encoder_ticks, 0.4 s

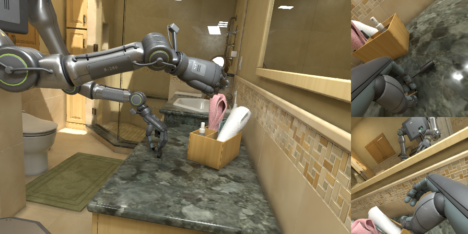R joints 45 -6 67 32 -45 42, 844 87 383, 16 88 -44, 98 -18 -1, 33, tips 18 30 148, 28 81 149, 8 81 149, -12 48 79, -26 47 71. L joints 11 19 75 23 -51 -6, 621 402 20, -2 0 -100, -100 6 2, 13, tips 18 -39 148, 28 -69 150, 7 -71 149, -11 -48 72, -25 -48 65. Torso joints 847. Camera 831 -727 453, -11 97 -23, 99 13 10
2555,1981,2807,2412,1531,2524,33,18,30,148,28,81,149,8,81,149,-12,48,79,-26,47,71,2173,2270,2906,2311,1468,1975,13,18,-39,148,28,-69,150,7,-71,149,-11,-48,72,-25,-48,65,847

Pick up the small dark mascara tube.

2555,1981,2807,2412,1530,2525,33,18,30,148,28,80,149,8,81,149,-12,48,79,-25,47,71,2172,2271,2919,2309,1456,1981,0,20,-56,143,27,-60,147,7,-64,146,-12,-49,67,-25,-48,62,847
